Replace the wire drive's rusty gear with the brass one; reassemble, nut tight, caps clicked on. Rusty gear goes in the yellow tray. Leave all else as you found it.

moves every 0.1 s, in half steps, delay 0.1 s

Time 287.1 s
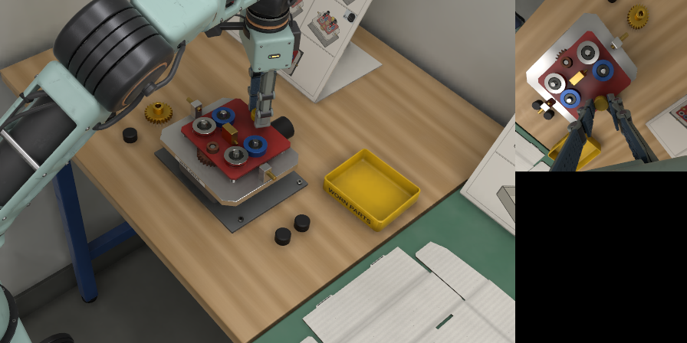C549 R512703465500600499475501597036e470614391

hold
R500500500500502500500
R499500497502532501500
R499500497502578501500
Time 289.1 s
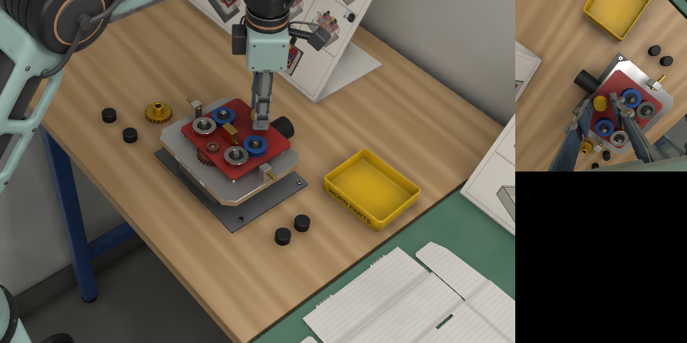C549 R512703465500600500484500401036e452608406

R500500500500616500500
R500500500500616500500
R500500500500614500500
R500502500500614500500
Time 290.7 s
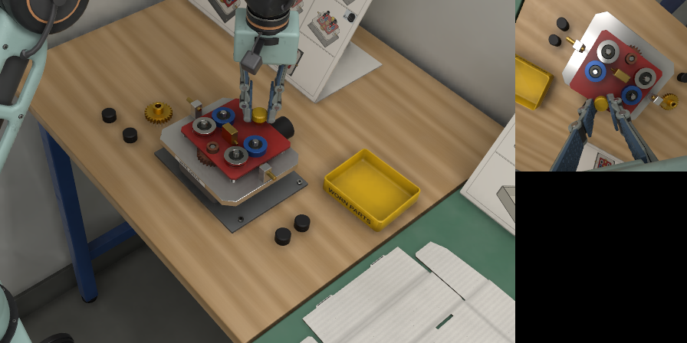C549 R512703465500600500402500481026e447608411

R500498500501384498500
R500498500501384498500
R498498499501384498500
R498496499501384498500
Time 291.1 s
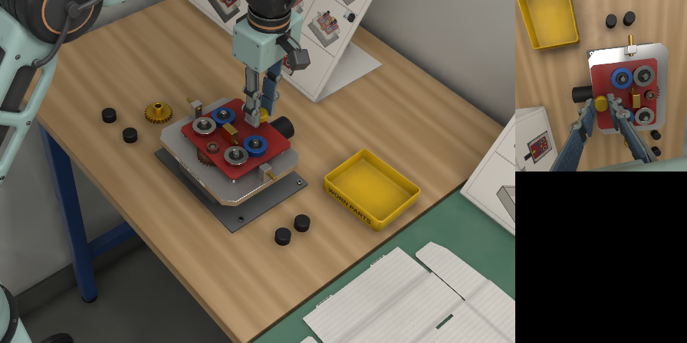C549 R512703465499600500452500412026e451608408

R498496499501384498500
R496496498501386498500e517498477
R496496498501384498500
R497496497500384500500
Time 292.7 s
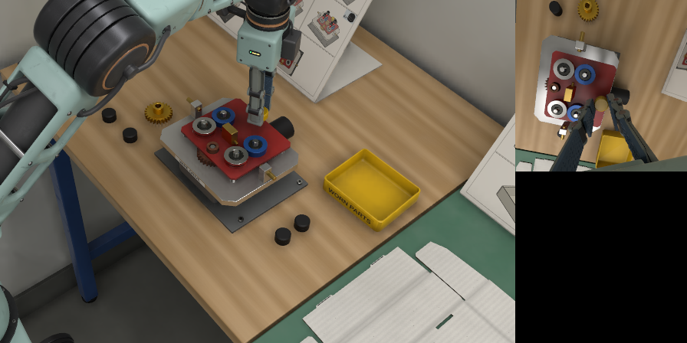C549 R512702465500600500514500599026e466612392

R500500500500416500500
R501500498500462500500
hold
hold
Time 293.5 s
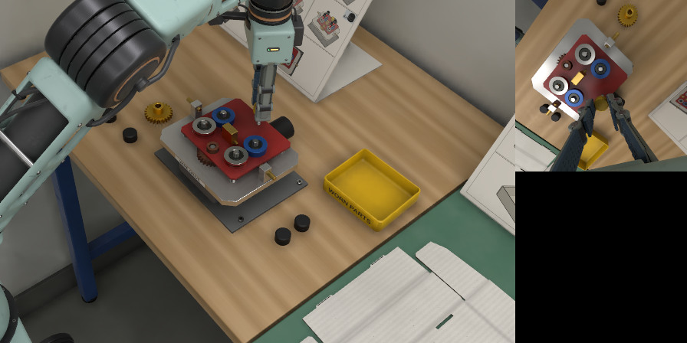C549 R513697463500600500500500600026e467612390

R534474462499592502500
R536484457499594502500
R540494454499594502500
R540496454500594500500
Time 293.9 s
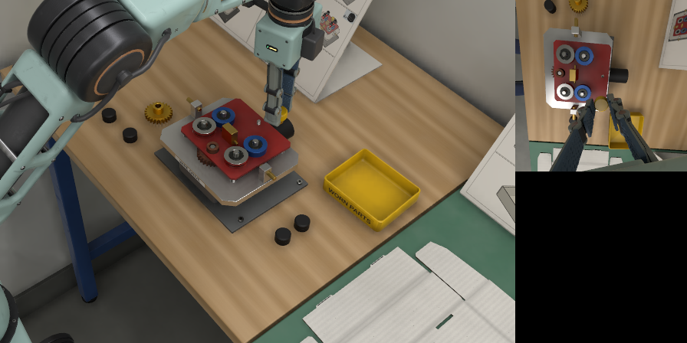C549 R520693455500600500558500582026e465610389

R540498454498594499500
R540502454498592499500
R539506456500592500500
R539510456500594500500
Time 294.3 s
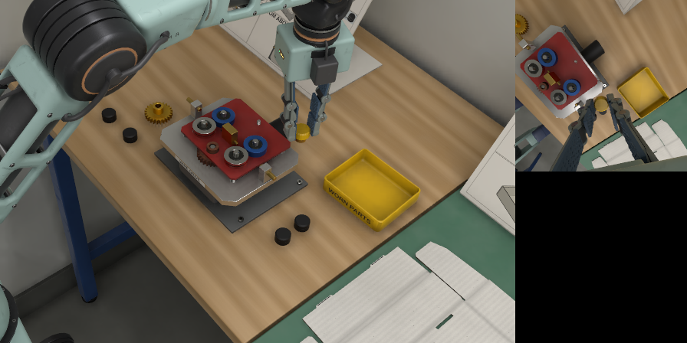C549 R529693445500600500597500524026e463609389

R536518459500592500500
R532528462500592500500
R528540466500594500500
R521550477500588500500
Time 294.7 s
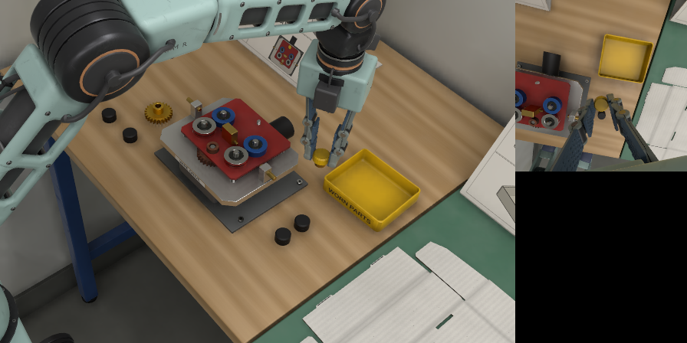C549 R537699436500600500585500447026e465610389

R514564484500562500500e518516504
R508574491500530500500e522518501
R504582495500512500500
R501578498
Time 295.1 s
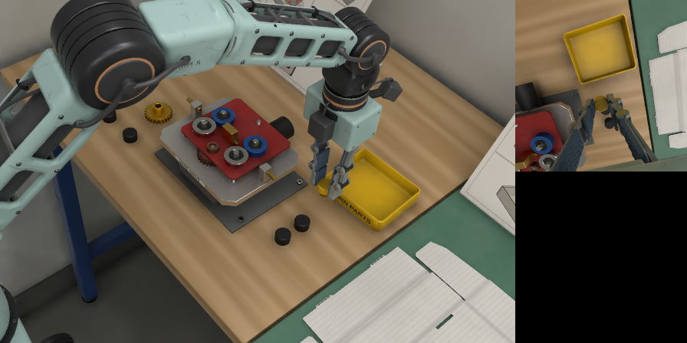C549 R539715433500600499565500424026e470614391

R498556499
R500532500
R500514500
R500504500
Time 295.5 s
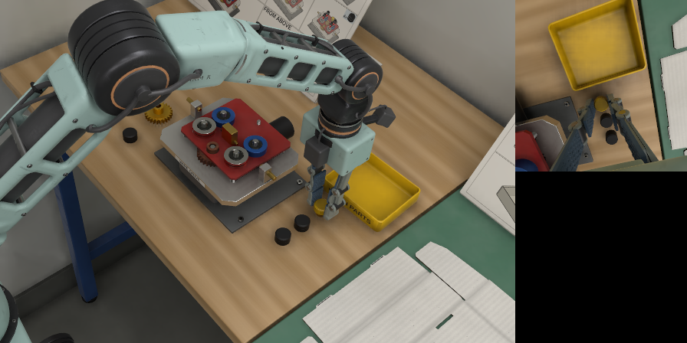C549 R539724433500600499565500424026e472616392

hold
hold
R500500500502500501510
hold
R500500500500500500500
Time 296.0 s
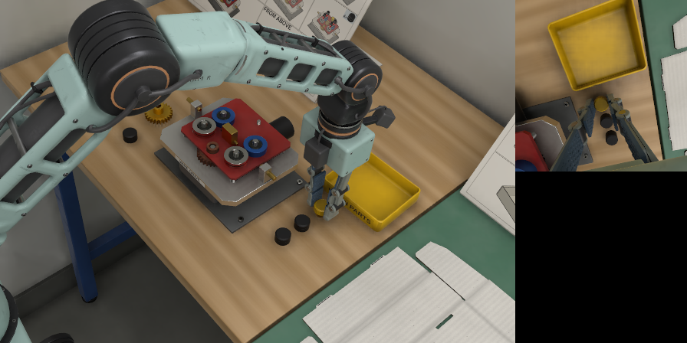C549 R539724433500600500565500424030e472616391

hold
hold
R500500500
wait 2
R500486500
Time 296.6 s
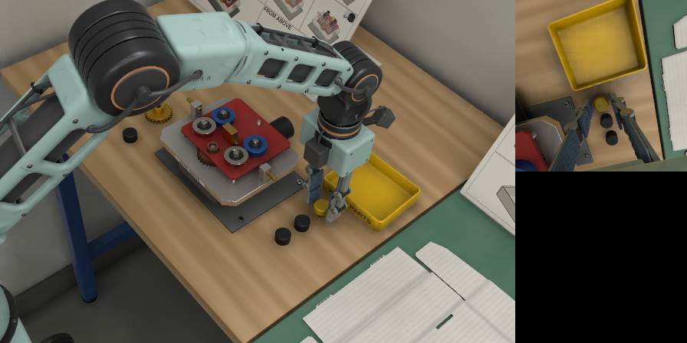C549 R539724433500600500565500424036e472616391

R500468500
R500440500
R499422502
R488406508
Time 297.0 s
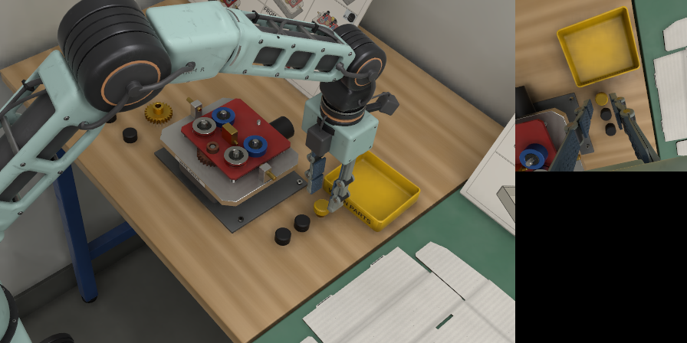C549 R539712434500600500565500424036e468613390

R471404516
R446420529
R422446542
R407474553
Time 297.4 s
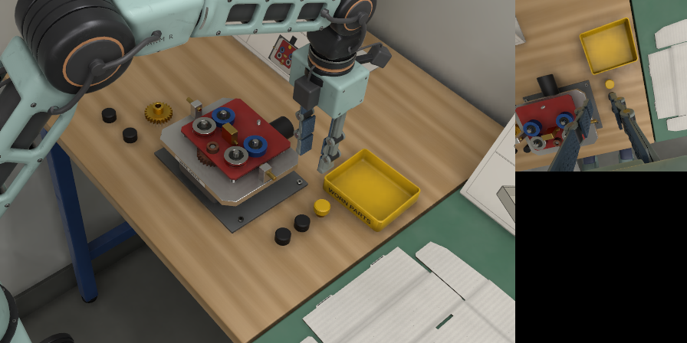C549 R528695439501600500565500424036e458605390

R402492555
R402502553
R405508552
R422522542
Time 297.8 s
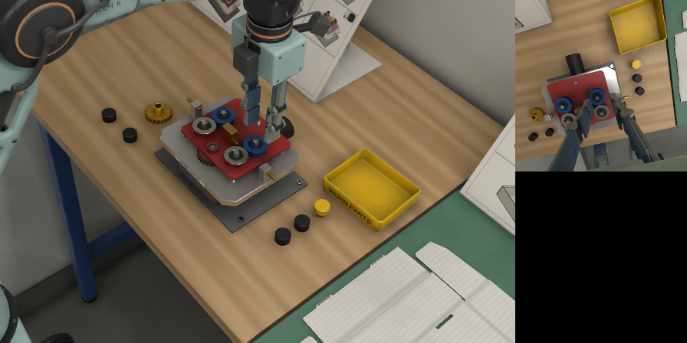C549 R506695451501600500565499424036e447600391

R450534528
R477538514
R492534503
R500520500
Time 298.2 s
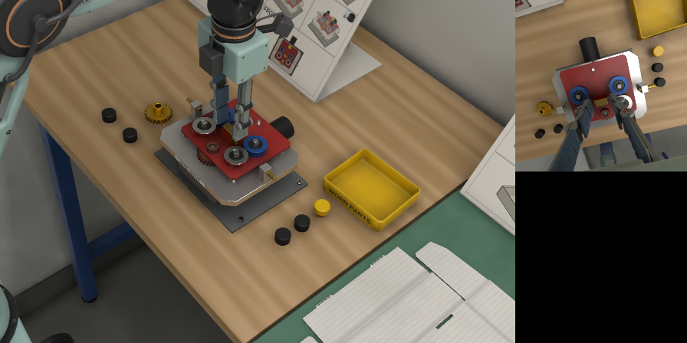C549 R500702455501600500565499424036e446600393

hold
R500500500
R500500500500500500478
hold
hold
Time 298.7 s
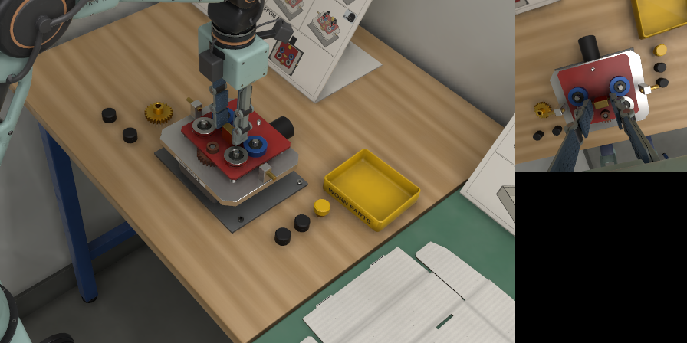C549 R500703455500600500565500424033e446600393

hold
hold
hold
hold
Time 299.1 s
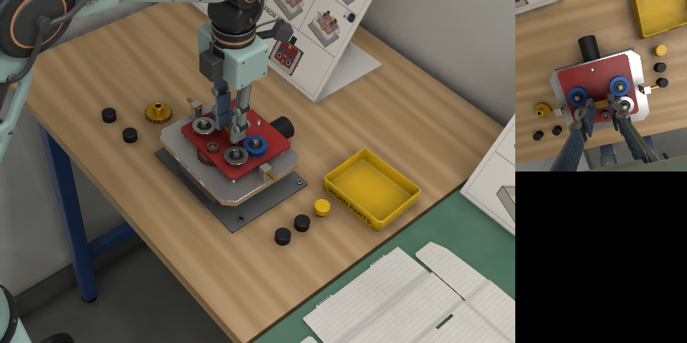C549 R500703455500600500565500424025e446600393

hold
R500496500
R500492500
R500486500
R500480500
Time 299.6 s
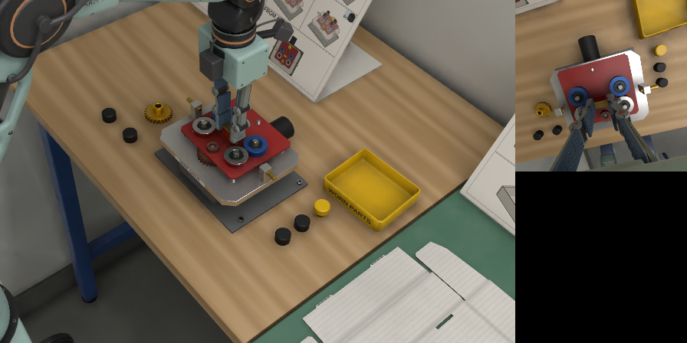C549 R500702455500600500565500424025e446600393

R500474500
R500468500
R500466504
R497466512
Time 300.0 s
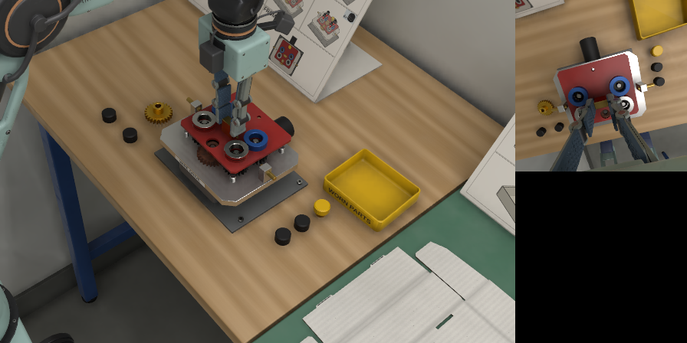C549 R500697455500600500565500424025e445599393

R489470539
R480472565
R476484585
R474494594502500501500
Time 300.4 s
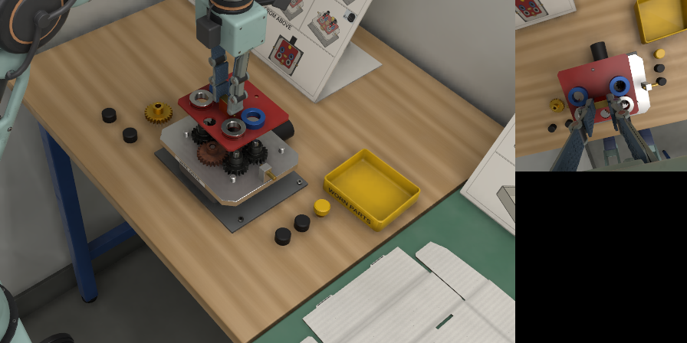C549 R497691465500600499565499424025e446602399

R474498594
R473496595
R472496595
R471498596
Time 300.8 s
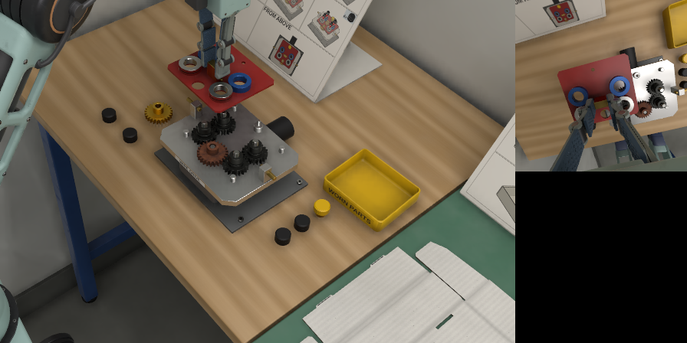C549 R491691486500600499565500424025e450610412

R473502595
R475510592
R479538572
R486566551
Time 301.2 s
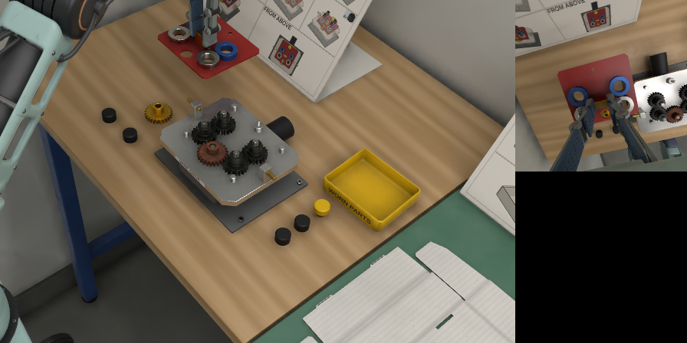C549 R485694507500600499565499424025e450623428

R493582525
R499588508e518520508
R498580499e518516504
R501564498e511514505
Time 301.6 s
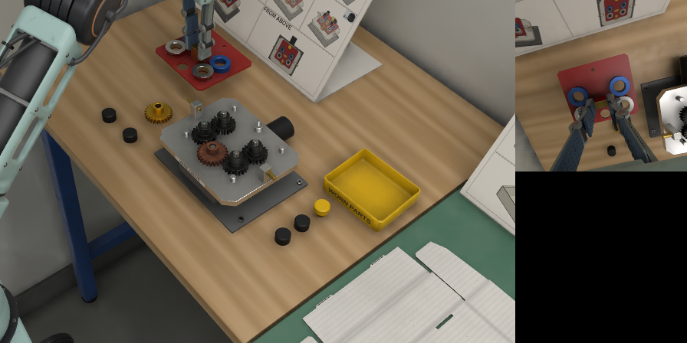C549 R484713512500600500565499424025e453629431

R499542497e504508506
R499524497
R498508499
hold
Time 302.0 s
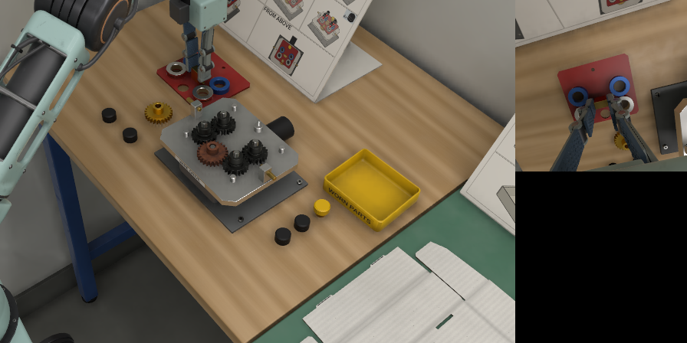C549 R484722511501600500565500424025e453630432

hold
R501502498499500502511
hold
hold
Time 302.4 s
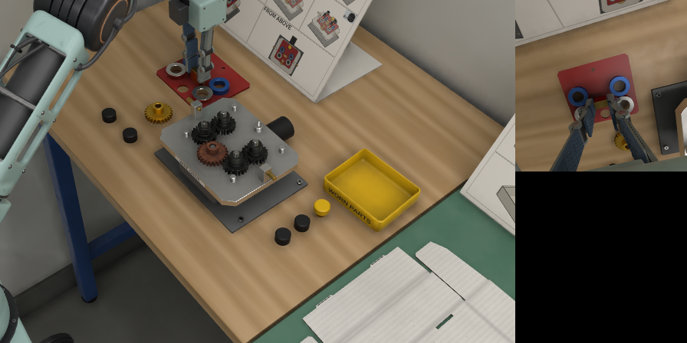C549 R484722511500600500565500424031e454630432

hold
hold
hold
R500486500
R500466500
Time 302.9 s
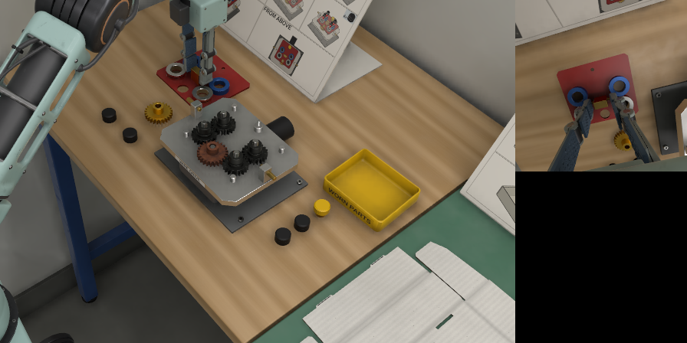C549 R484722511500600500565500424036e454630432

R501436498501498498500
R501414492500488500494
R505404469500458500500
R509414440500426500500
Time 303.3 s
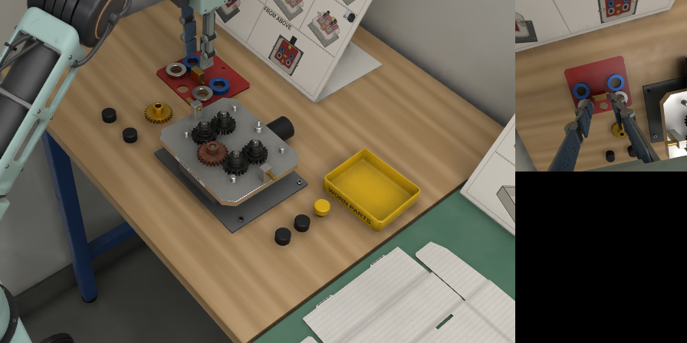C549 R484707510500600500571500429033e452624427

R513440412500412500500
R515470395500412500500
R517490387498410499500
R516496385498410499500
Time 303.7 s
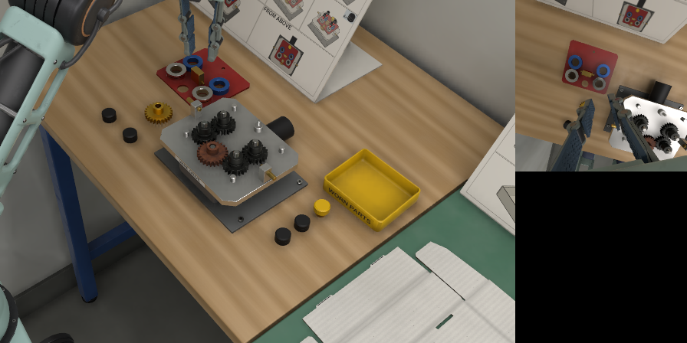C549 R487696490500600501599500486030e453609408

R517500383498408499500
R517500383498412499500
R518506385498428499500
R517516392498448499500
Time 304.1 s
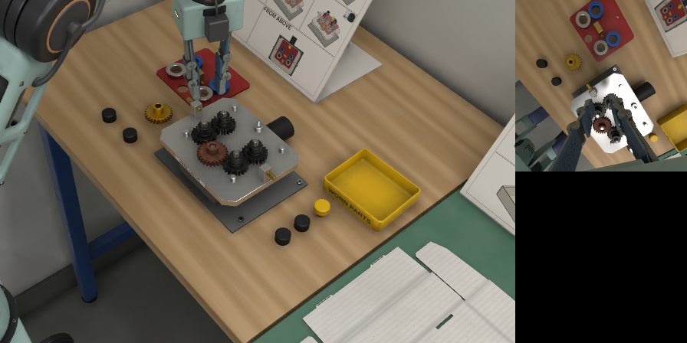C549 R491696464501600500587499550030e448600389

R511532420497472501500
R506546452
R504548480
R502538495500500500500
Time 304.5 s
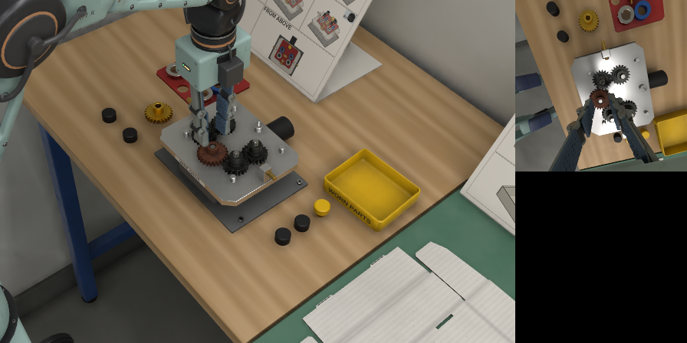C549 R493704449500600500576500565030e447598384

R500522500
R497508501500500500479
hold
hold
